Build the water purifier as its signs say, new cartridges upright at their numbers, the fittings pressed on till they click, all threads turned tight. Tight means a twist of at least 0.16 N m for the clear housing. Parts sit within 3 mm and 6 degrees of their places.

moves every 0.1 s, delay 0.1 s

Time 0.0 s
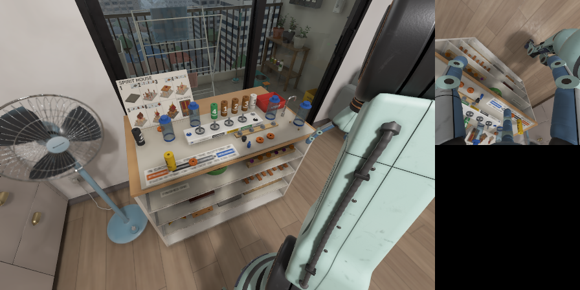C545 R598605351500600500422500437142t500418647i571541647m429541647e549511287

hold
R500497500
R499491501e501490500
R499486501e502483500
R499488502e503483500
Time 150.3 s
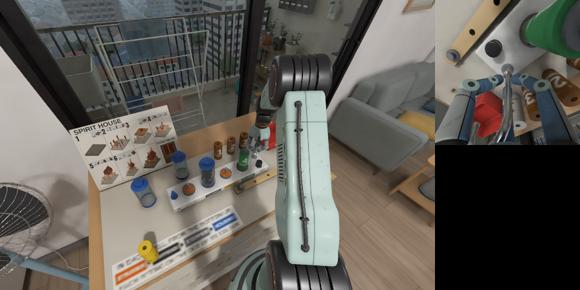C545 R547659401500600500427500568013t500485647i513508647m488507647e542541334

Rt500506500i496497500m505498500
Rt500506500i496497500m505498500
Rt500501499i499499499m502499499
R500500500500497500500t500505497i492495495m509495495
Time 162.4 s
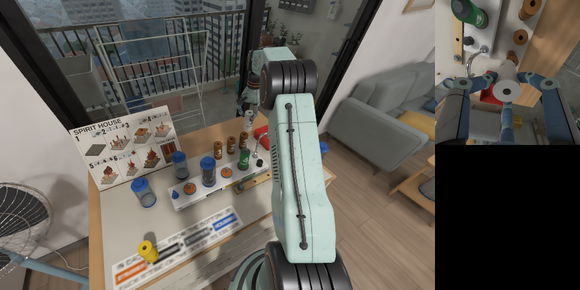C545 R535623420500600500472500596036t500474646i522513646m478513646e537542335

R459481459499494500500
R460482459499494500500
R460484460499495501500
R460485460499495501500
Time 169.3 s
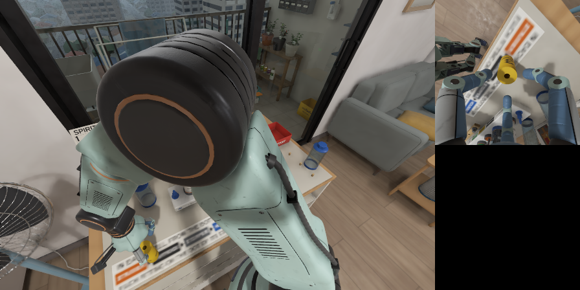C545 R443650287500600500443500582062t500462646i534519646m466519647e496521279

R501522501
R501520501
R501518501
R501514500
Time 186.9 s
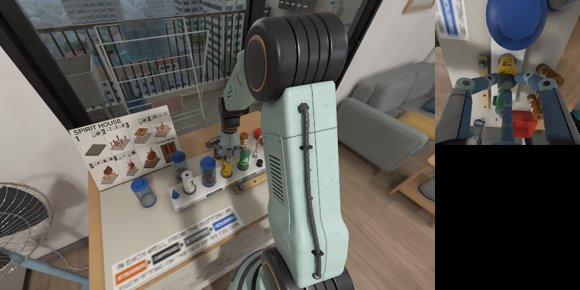C545 R511642373500600500492500600031t500477646i520512646m479512646e526522310

Rm501500500
R500498500m502499500
R500496499
R502488497500498500500
R505481494500496500500
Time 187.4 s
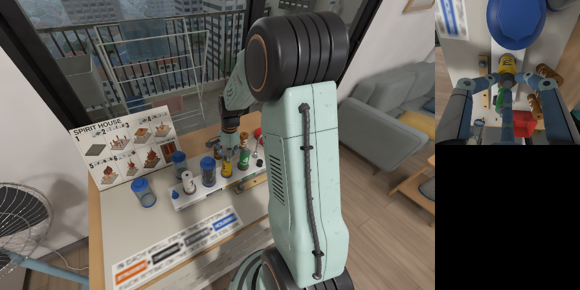C545 R511641372500600500491500600030t500477647i520512647m480512647e526520308

R510482490500493500500
R514487486500490500500
R517496484500489500500
R518505483500488500500
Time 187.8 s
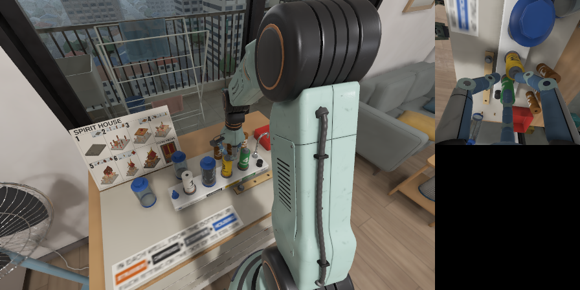C545 R516634368500600501479499598030t500477647i520512647m480512647e530516301

R518515482499488500500
R518523482500488500500
R516530485500489499500
R513534487500491499500
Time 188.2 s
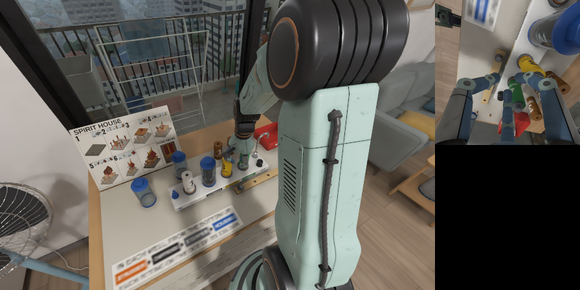C545 R524642360500600500462499593030t500477647i520512647m480512647e531516302

R509537491500494500500
R506536495500496500500
R503535497
R501532499
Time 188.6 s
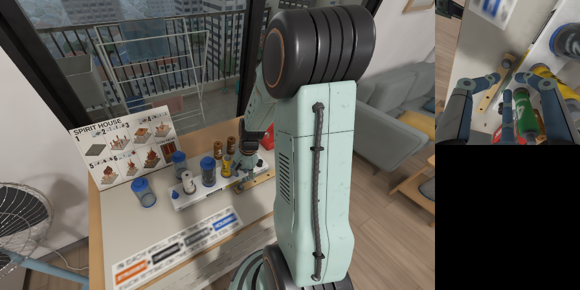C545 R527658357500600500454500589030t500477647i520512647m480512647e531522313

R500525500
R500518500
R500510499
hold
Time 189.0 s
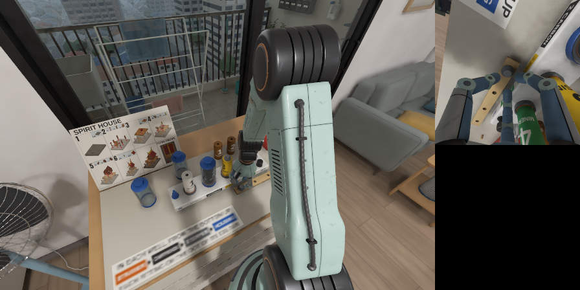C545 R527668357500600500454500589030t500477647i520512647m480512647e530527319

hold
hold
Rt500503499i497498499m503498499
Rt500507497i492495496m509495496
R500504500t500503499i497498499m504497499
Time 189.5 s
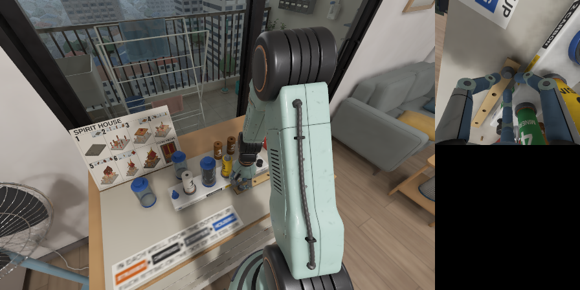C545 R527668356500600500454500589024t500480646i517510645m483510646e530527319

R499513501t500506498i493496497m508495497
R499517501t500497502i503502502m496502502
R500516500
R501511500
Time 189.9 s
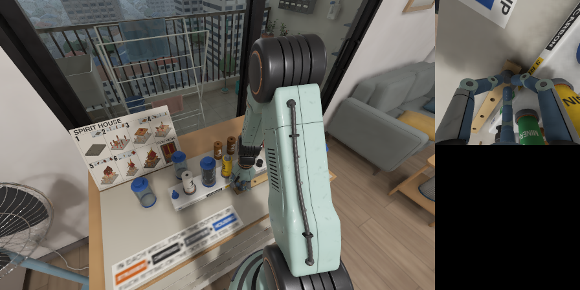C545 R527674357500600500454500589021t500481646i516509645m484509646e529531324

R500505499
hold
hold
hold
Rt500506499i497498500m504498500
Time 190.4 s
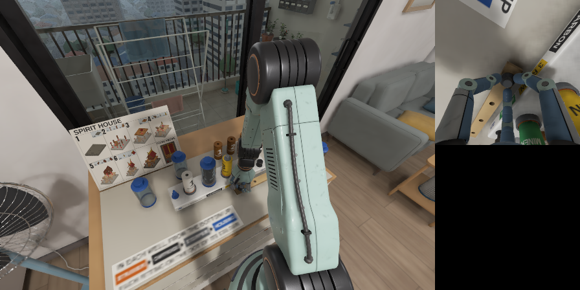C545 R527676357500600500454500589025t500479647i518510646m482510646e529532325

hold
Rt500505500i496498500m504498500
Rt500504500i496498500m504497500
Rt500504500i496498500m504497500
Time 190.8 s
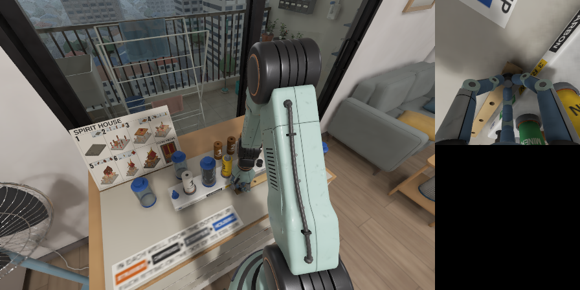C545 R527676357500600500454500589016t500485647i515508646m486508647e529532325

Rt500501499i499500499m502499499
Rt500504498i494497497m507496496
Rt500508496i489494494m511493493
Rt500510495i487492493m514492492
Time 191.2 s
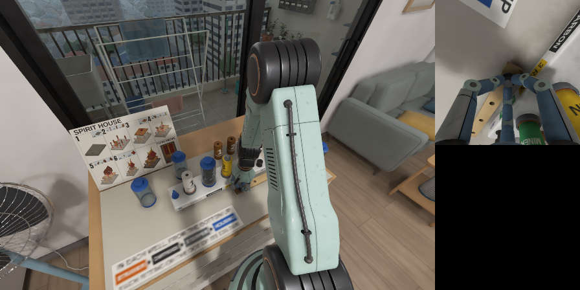C545 R527676356500600500454500589014t500486646i514508646m487507646e529532325

Rt500510495m513493493
hold
R499500500i487494493
R499494500m512492493
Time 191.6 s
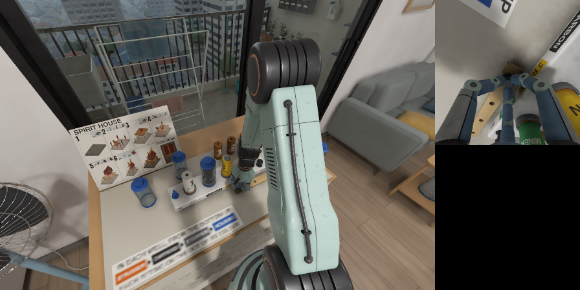C545 R527676356500600500454500589013t500487646i514507646m488508646e529532325

R499482500
R500472500
R500468499
R500465500
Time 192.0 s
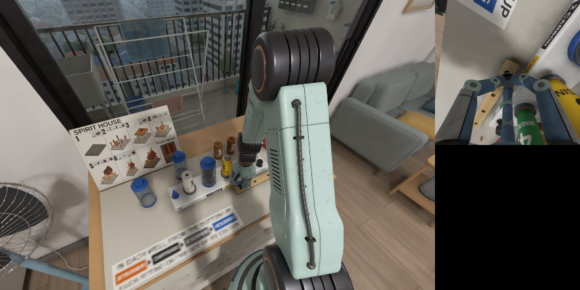C545 R527665356500600500454500589013t500487646i513507646m488507646e530525316

R500463500
R500462500
R500461500
R495461500
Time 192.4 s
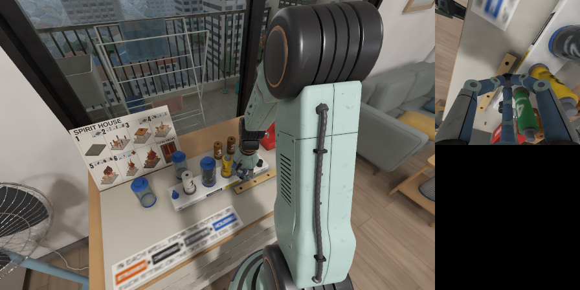C545 R527648356500600501454499589013t500487646i513507646m488507646e532517303

R487463500499499500500
R477464499500498500500
R466466498500498500500
R457469497500497500500
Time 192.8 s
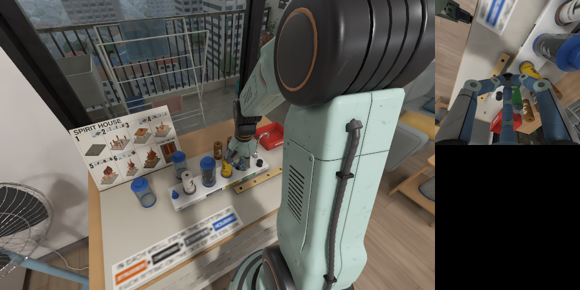C545 R517632356500600501452500588013t500487646i513507646m488507646e531512291

R452473496499497501500
R450479496499497501500
R448485496499496501500
R448493496500496501500
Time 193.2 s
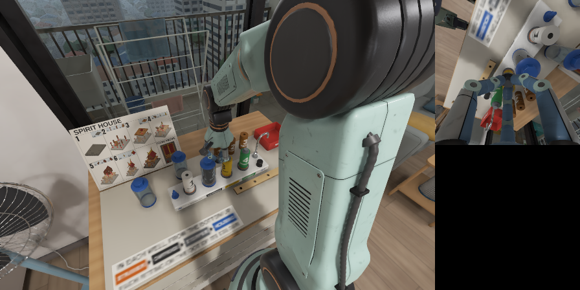C545 R496622353500600500448500585013t500487646i513507646m488507646e527512288

R449501497500497501500
R452508497500497500500
R458515497500497501500
R469521498500498501500
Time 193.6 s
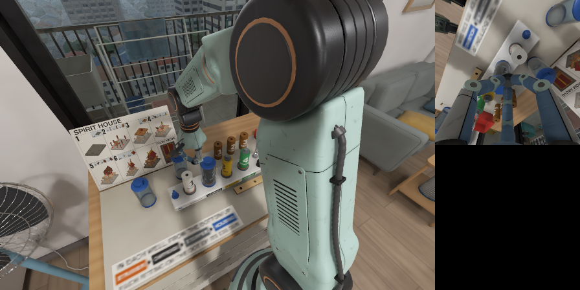C545 R475625351501600500444500583013t500487646i513507646m488507646e519515292

R481524499
R490524499
R496520499
R500513500
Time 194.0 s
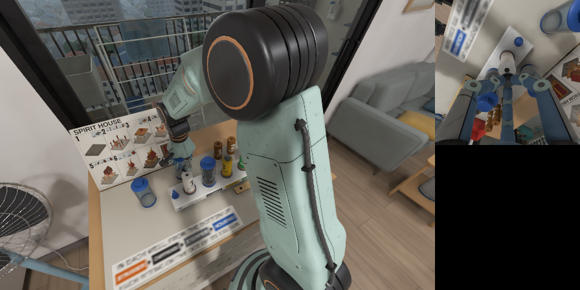C545 R469634350501600500443500582013t500487646i513507646m488507646e513519297

R501506500
hold
hold
hold
R500503498
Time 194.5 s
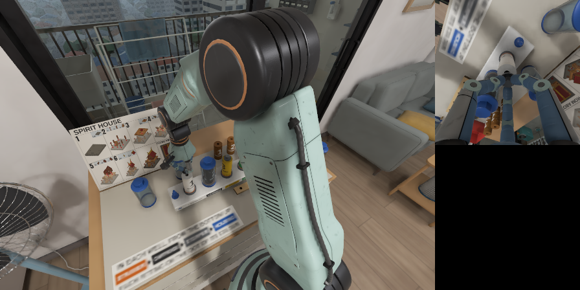C545 R470636350500600500443500582013t500487646i513507646m488507646e513519298

R501507497
R501509498
R501508499
R500507500
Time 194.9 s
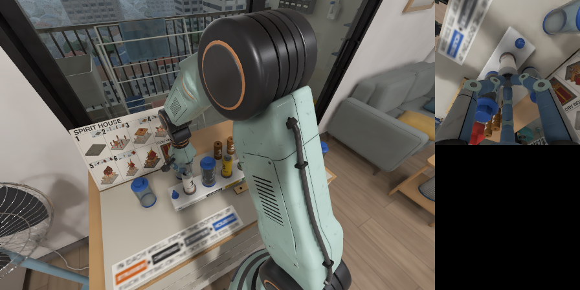C545 R470639350500600500443500582013t500487646i513507646m488507646e512520299

R500506500
hold
hold
hold
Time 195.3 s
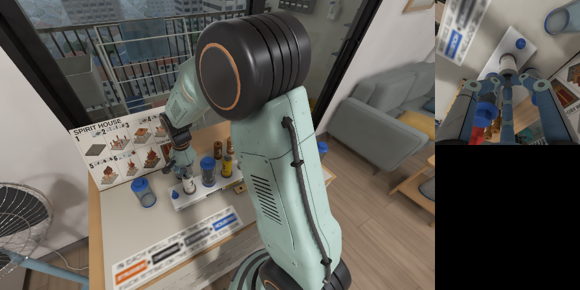C545 R470641350500600500443500582012t500487646i513507646m488507646e511520300

R500506500
R500510500
R500513500
R500515500i487495493m511492494
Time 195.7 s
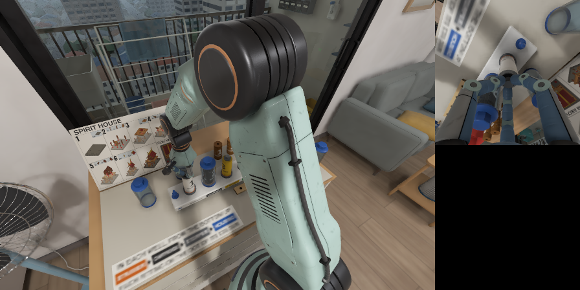C545 R470642350500600501443499582012t500487646i513507645m488507646e511521300

R500514500499500500500i488494494m512493493
hold
R500509500
R500505500
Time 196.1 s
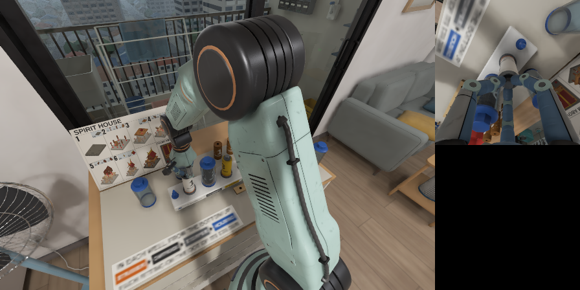C545 R470642350500600500443500582012t500488645i513508645m488508645e510521301

R500503500
R500501500
hold
hold
R500500500
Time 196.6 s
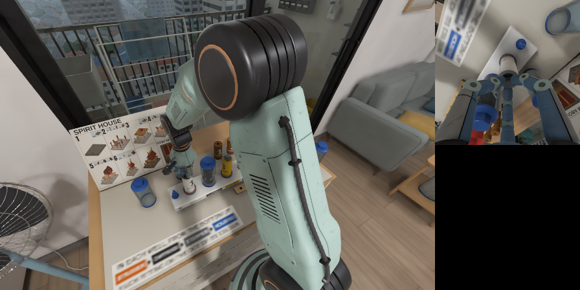C545 R470642350500600500443500582013t500487646i514508646m487508646e511521300

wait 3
Rt500508497i489494495m511493495
R500501500t500503499i495497498m505497498
R500502500t500499500i501500500m499500500
Rt500497500i502501500m498501500
Rt500495500i504502500m496502500
Rt500484500i513508500m487508500
Rt500480500i520512500m479512500
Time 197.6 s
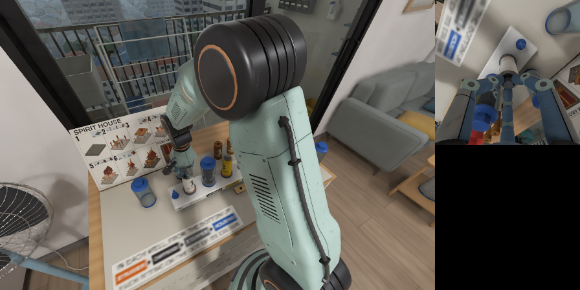C545 R470642349500600500443500582024t500480646i518510646m483510645e511521300

Rt500485500i516510500m478512500
Ri507504500m488506500
Ri500500501m499500501
Rm504498501
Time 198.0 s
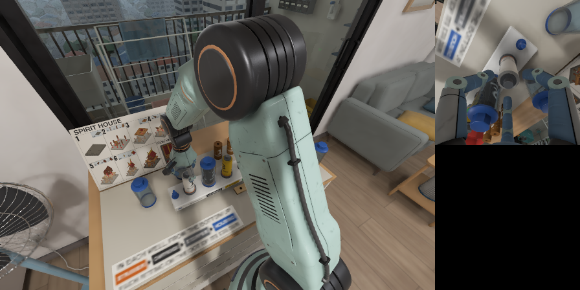C545 R470642349500600500443500582059t500465646i532519646m465520646e511521301

Rt500499501m504498501
hold
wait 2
R500499500
R499497500
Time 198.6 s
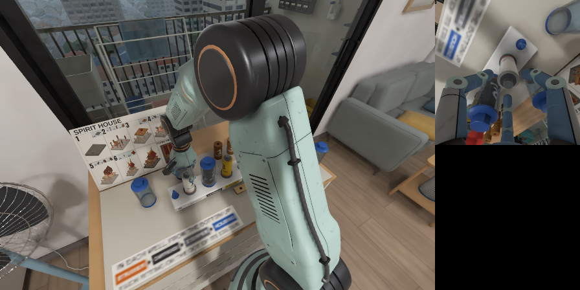C545 R470642349500600500443500582056t500464647i531518647m469518647e511521300

R494490499500498500500
R488482498500496500500
R479481497500493500500
R470484495500491500500
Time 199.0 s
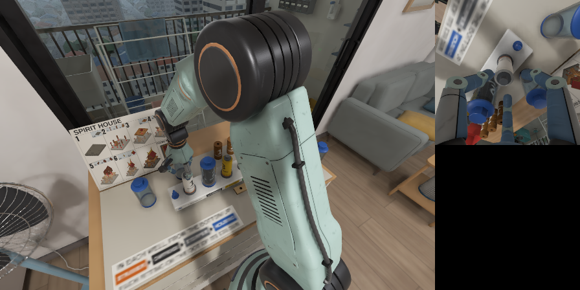C545 R464636349500600500438500579056t500464647i531518647m469518647e511520298

R464490494500489500500
R460494493500487500500
R459498493500486500500
R458501494500486500500
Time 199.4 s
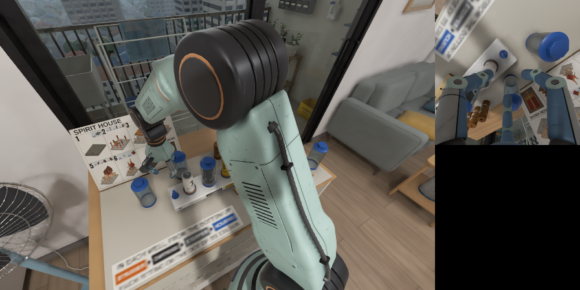C545 R448633345500600500425500566056t500464647i531518647m469518647e503523298

R458503494500487500500
R459504493500487501500
R464504494500488501500
R469504495500490501500
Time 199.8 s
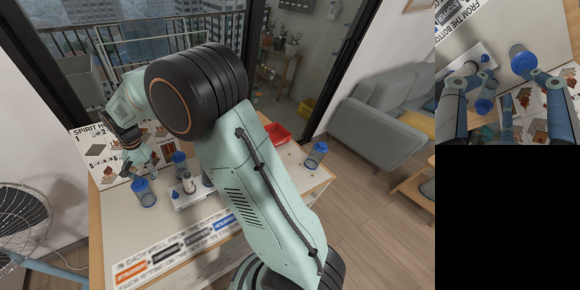C545 R430634342500600500413500550056t500464647i531518647m469518647e493530299

R477505497500493501500
R486505498500495500500
R494504499
R498502499
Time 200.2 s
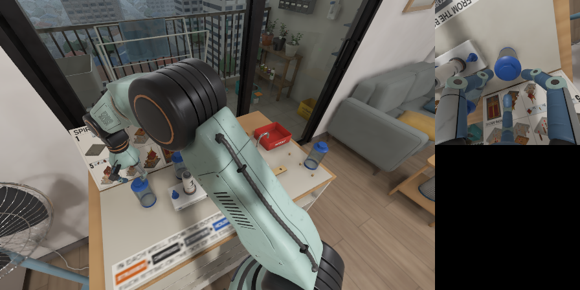C545 R423636341501600500410500543056t500464647i531518647m469518647e489533300

hold
R500501500
hold
hold
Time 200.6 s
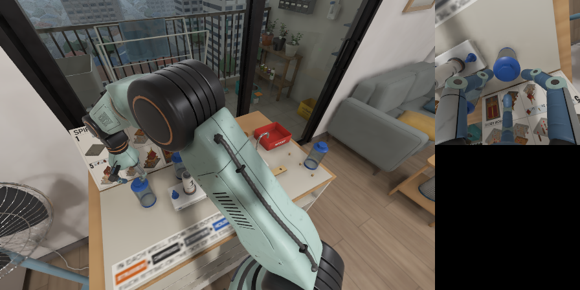C545 R423636341500600500410500543056t500464647i531518647m469518647e488534300

hold
R501509499
R501519498
R501520499
R501516499
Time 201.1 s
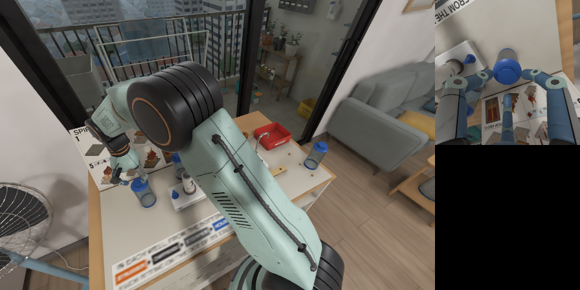C545 R424642340500600500410500543056t500464647i531518647m469518647e487535301

R500509500
R500503500
hold
hold
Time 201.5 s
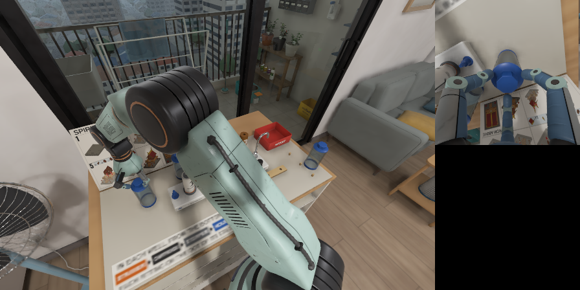C545 R424645340500600500410500543056t500464647i531518647m469518647e486536301

Rt500513500i489494500m511494500
hold
Rt500512500i489494500m511494500
Rt500505497i494496497m506496497
Rt500511494i486491492m513492493
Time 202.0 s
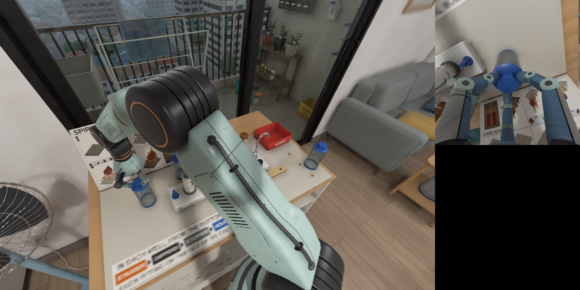C545 R424645340500600500410500543035t500475648i523514648m478513647e486536301

Rt500517491i479487487m520488488
Rm520489489
R499500500t500514495i483490492m516491492
R499493500
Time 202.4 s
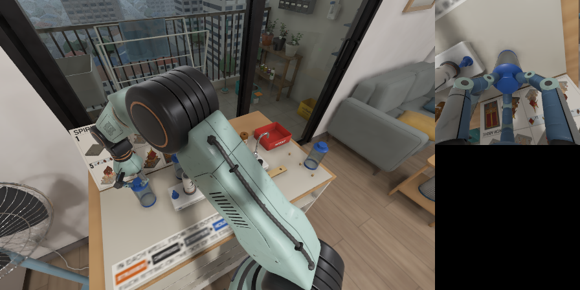C545 R424645340500600500410500543033t500476646i521513646m479512646e486536302

R500482500
R503473500500496500500t500514494m516492492
R507468501500489500500t500515493i482488490m518491491
R513465502500480500500t500517492i480487488m520490489
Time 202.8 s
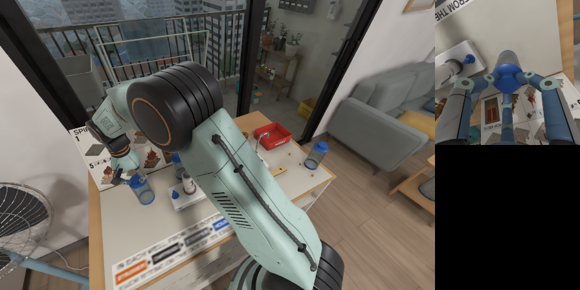C545 R424636340500600500408500538033t500476646i522513646m479512646e490532299

R519463504500471500500t500519491i477485487m522488488
R525462505500463499500i476485486m523487487
R528462505500457499500t500519491
R529463505500454500500
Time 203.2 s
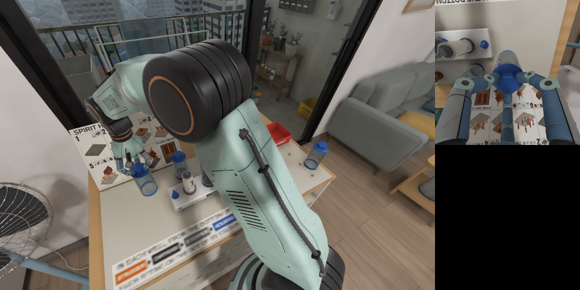C545 R432622342500600501400500500032t500476646i522513646m479512645e498525297

R529465506500454500500
R530467506500454499500
R530469506500454499500
R530474506500453499500
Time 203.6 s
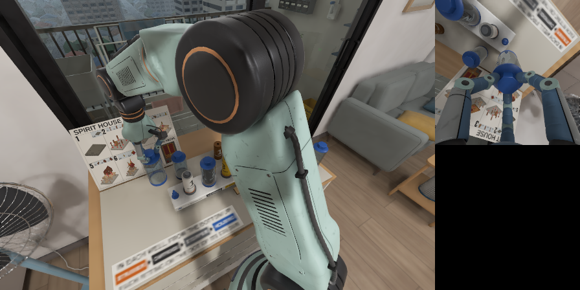C545 R446605345500600500429500429032t500476646i522513646m479512645e512517291

R529481505500453499500
R529488505500454499500
R529493506501454500500
R527498505501457500500
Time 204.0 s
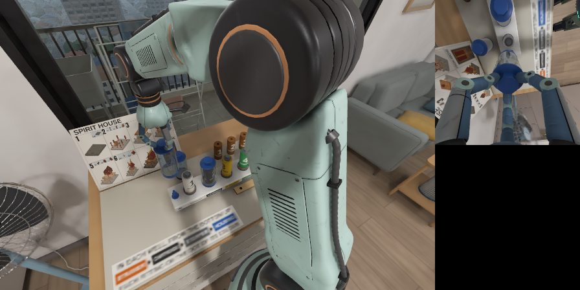C545 R460597348500600500492500400032t500476646i522513646m479512645e519513287

R523502504500464500500
R518504503500472499500
R512506502500481499500
R506506501500490500500
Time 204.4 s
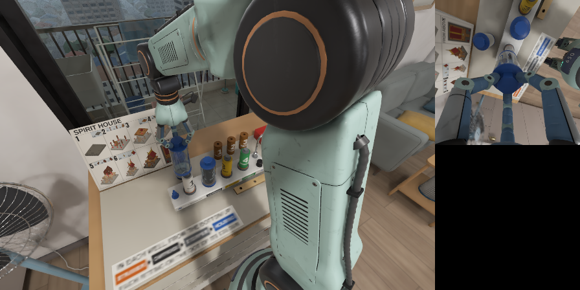C545 R469598350500600500541500409032t500476646i522513646m479512645e522512286

R502505501500496500500
R501503500
R500501500
hold
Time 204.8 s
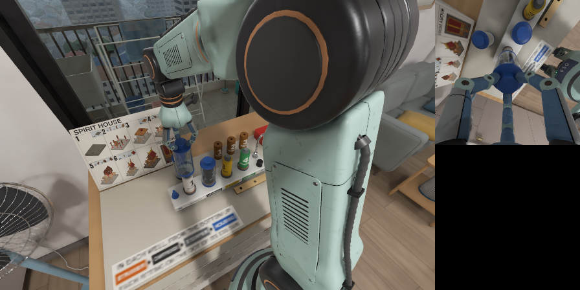C545 R470600350500600500547500411032t500476646i522513646m479512645e522512286

hold
R500505499i476484486
R500513499
R500525499
R500535500
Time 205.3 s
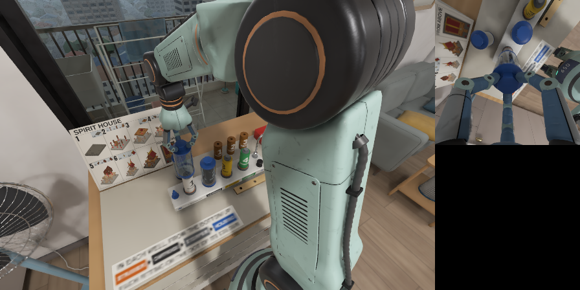C545 R470605350500600500546500411032t500476646i522512646m479512645e521513288

R500542500
R500545500
R500542500
R500535500
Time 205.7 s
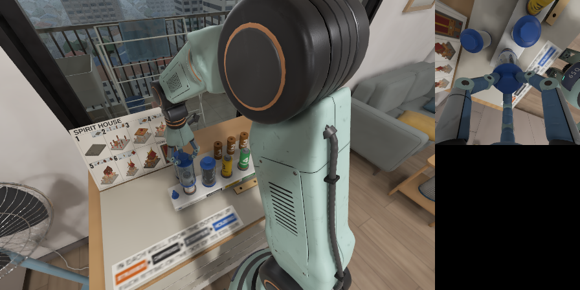C545 R470623350500600499546499411032t500476646i522512646m479512645e516516294

R501526499
R501517499
R500510500
R500506500501504500500
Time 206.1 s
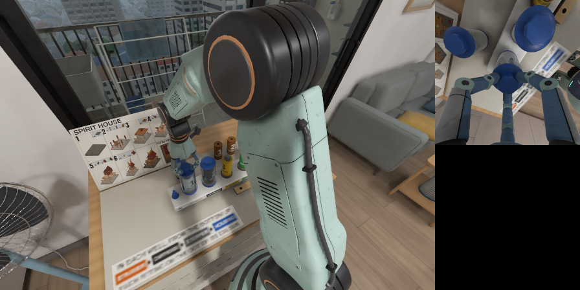C545 R470634350500600500547500411032t500476646i522512646m479512645e514518297

R500504500500523500500
R501502499500544500500
R501502500499554500500
R501503499499556500500
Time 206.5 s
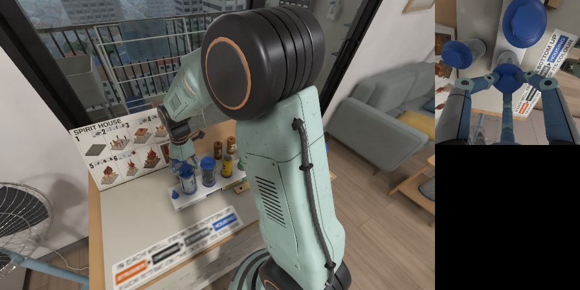C545 R470634350500600501505501400032t500476646i522512646m479512645e513518297

R501503499500557500500
R501503499500556500500
R500503499499556500500
R500503499499556500500
